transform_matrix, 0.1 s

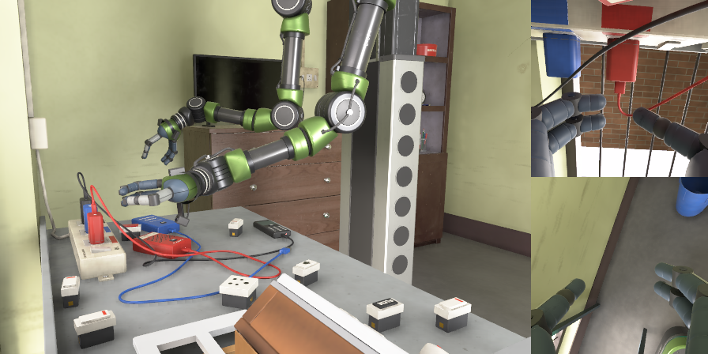R 505 -484 836, 43 -27 -86, -84 -47 -27, 78, tips 0 -48 145, 12 47 147, -12 47 147. L 701 230 833, 99 6 -12, -6 100 2, 26, tips 0 22 129, 12 -22 130, -12 -21 131. Base. Camera 782 1070 1003, -42 -90 -16, -91 42 0
right matrix: 0.333 -0.838 0.433 0.505 -0.840 -0.472 -0.268 -0.484 0.429 -0.274 -0.861 0.836; gripper: 0.078; thumb: 0.000 -0.048 0.145; index: 0.012 0.047 0.147; middle: -0.012 0.047 0.147
left matrix: -0.119 -0.063 0.991 0.701 0.015 0.998 0.065 0.230 -0.993 0.023 -0.117 0.833; gripper: 0.026; thumb: 0.000 0.022 0.129; index: 0.012 -0.022 0.130; middle: -0.012 -0.021 0.131
base: 0.000 0.000 0.000

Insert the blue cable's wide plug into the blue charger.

right middle: -0.012 0.047 0.146
left matrix: -0.117 -0.063 0.991 0.701 0.015 0.998 0.065 0.230 -0.993 0.022 -0.116 0.833; middle: -0.012 -0.020 0.131
